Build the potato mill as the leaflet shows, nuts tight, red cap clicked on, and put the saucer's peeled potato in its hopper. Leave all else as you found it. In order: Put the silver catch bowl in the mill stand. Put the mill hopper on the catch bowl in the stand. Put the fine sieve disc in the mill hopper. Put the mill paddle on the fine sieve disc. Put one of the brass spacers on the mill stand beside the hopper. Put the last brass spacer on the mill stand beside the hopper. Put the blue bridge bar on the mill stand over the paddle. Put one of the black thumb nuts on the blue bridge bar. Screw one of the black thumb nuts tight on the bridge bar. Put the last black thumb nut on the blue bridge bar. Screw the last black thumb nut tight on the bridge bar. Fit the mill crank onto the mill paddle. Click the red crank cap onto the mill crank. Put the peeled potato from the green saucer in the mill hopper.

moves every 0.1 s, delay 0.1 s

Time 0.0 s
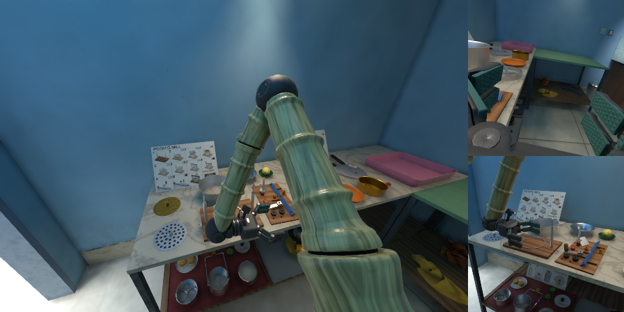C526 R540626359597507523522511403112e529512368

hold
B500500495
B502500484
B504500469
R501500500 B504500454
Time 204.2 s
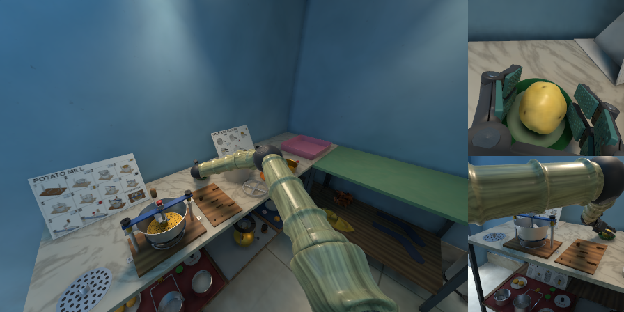C526 R438657499488553584599500514075e533572389

hold
hold
R500492499
R500480499
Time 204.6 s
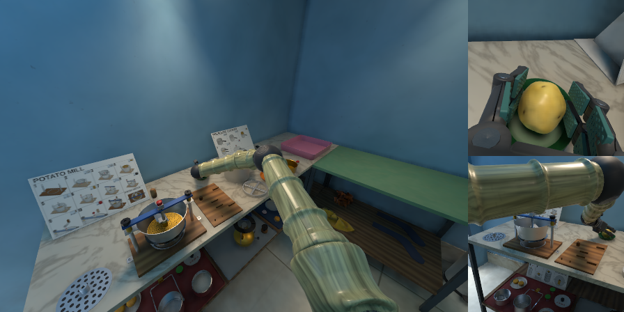C526 R438657499488553584599500514060e533572389

R500466491499500500500
R500458479
R499458467497498500500
R498463455495495499500
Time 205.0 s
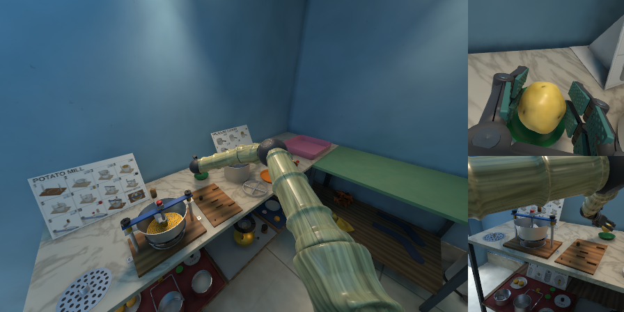C526 R438644495488553584599500514060e537563388

R499467449493494498500
R499467447492494498500
R498468446491493498500
R498468446491493497500
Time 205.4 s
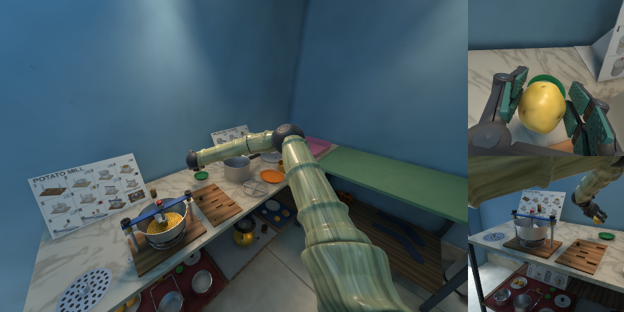C526 R437629474482560578597500522060e550549385

R499469447491493497500
R499470446491492497500
R498473444491492497500
R498475442491493497500
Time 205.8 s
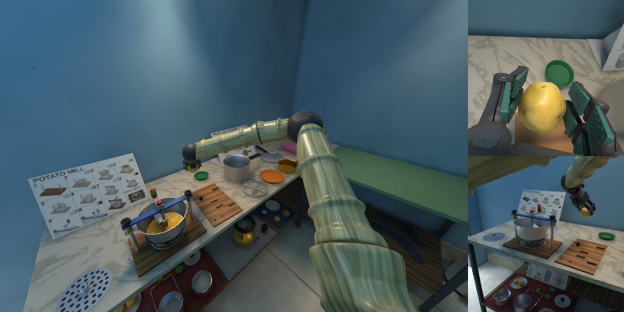C526 R437615450476570567594500533060e560537380

R498479441491493496500
R498482439491492496500e511486492
R498486439491492496500
R498490439492492495500
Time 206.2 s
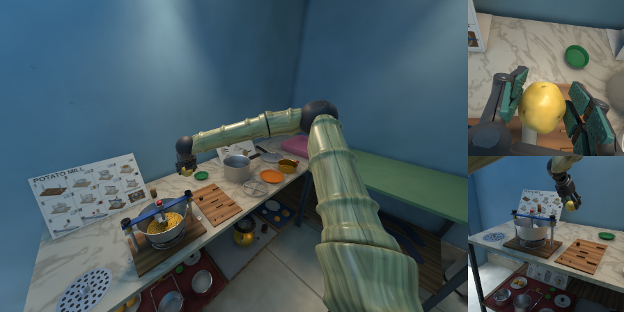C526 R436606424473579555590500544060e566529376

R498493437492492495500
R498495436492493495500
R498498437492493495500
R498500437492492495500e494493497
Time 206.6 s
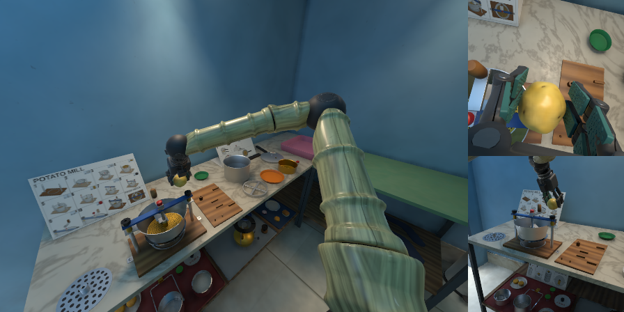C526 R436602397472586543584500554060e568523373

R498502439492493495500
R497505441492493495500
R495514452494494496500
R493526468496496497500
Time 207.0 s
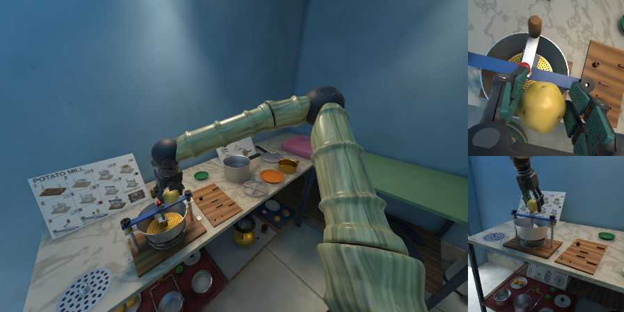C526 R435603370475592531578501563060e563519371

R493531484
R494528496
R497518500
hold
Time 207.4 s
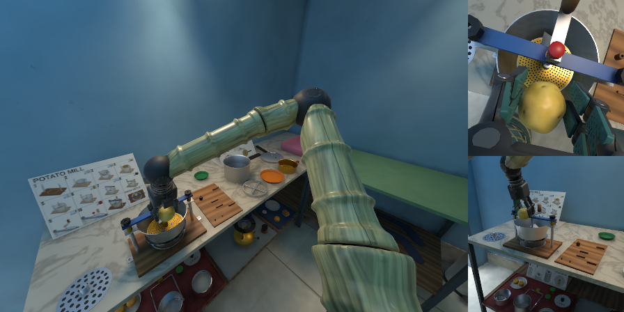C526 R432615362476593527576501565060e556521374

R500500499
hold
hold
R498507502
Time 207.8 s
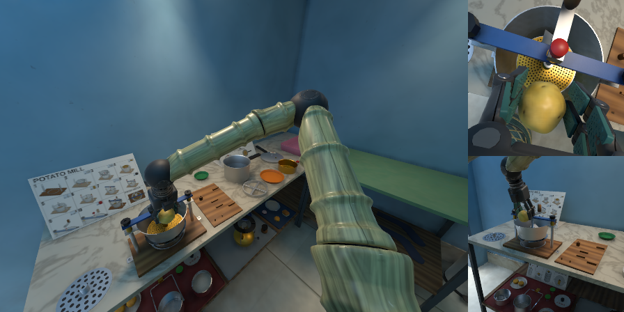C526 R432616362476593527576501566060e555521374

R495519504500500499500
R493530507e488517510
R492534508e487520511
R493532508500499500500e487517509
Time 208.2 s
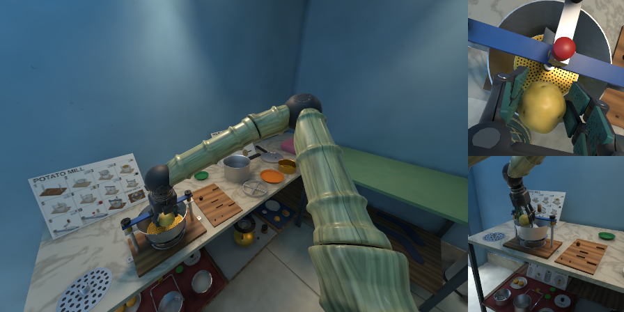C526 R430624364477594526576500566060e551525377

R494527506
R495521504
R497515503
R499508501
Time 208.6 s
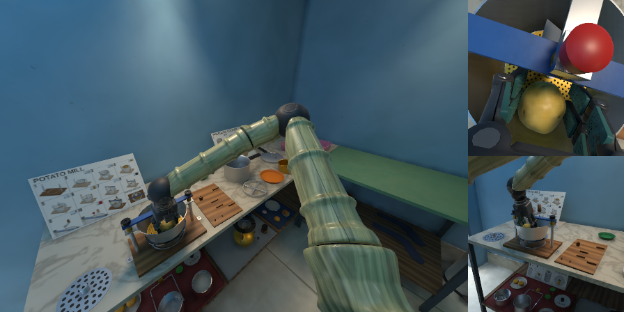C526 R428637367477594526575500566060e546532380

R499502500
hold
hold
R500499500500500500513
